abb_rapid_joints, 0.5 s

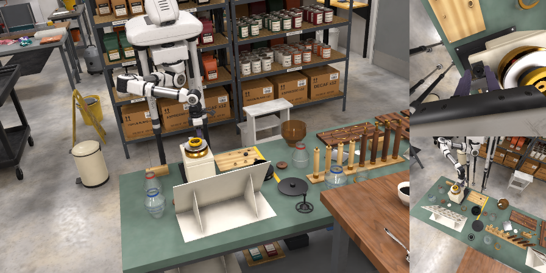R joints 57 106 -94 125 -79 78 162, 628 38 210, -1 0 -100, 99 -10 -1, 31. Torso joints 690. Base. Camera 2274 -204 1117, -87 14 -48, 22 97 -12
MoveAbsJ [57.0,105.6,-94.4,125.3,-78.9,77.8,162.2], vmax, fine, tool0;
g_MoveTo 31.1;
Set_torso [690.0];
Set_base [0.0,0.0,0.0];

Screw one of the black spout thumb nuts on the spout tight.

MoveAbsJ [57.5,101.5,-91.7,125.4,-81.0,82.0,101.8], vmax, fine, tool0;
Set_base [0.1,0.0,0.0];
